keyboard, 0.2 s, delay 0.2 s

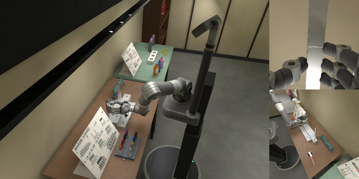R -176 1034 1225, -98 1 18, -18 0 -98, 19, tips 0 -22 174, 30 21 177, 0 21 177, -30 20 177. Base. Camera 2100, 2 58 81, 100 -3 0

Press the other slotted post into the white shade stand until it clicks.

> d1 f9 q1 x15
